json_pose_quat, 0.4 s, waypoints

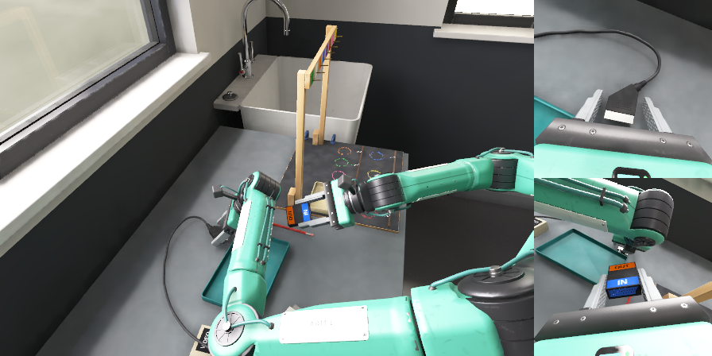R 525 333 907, 43 79 -44, 87 -23 45, 50. L 643 533 802, 25 57 -78, 90 -43 -2, 68. Camera -38 613 1549, 73 -25 -64, -35 -94 -4
{"right": {"position": [0.525, 0.333, 0.907], "rotation": [0.143, -0.595, -0.605, -0.509], "gripper": 0.050}, "left": {"position": [0.643, 0.533, 0.802], "rotation": [0.182, -0.799, -0.504, -0.273], "gripper": 0.068}}

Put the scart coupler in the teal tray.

{"right": {"position": [0.524, 0.424, 0.859], "rotation": [0.230, -0.669, -0.548, -0.446], "gripper": 0.040}, "left": {"position": [0.631, 0.567, 0.859], "rotation": [0.167, -0.829, -0.442, -0.298]}}
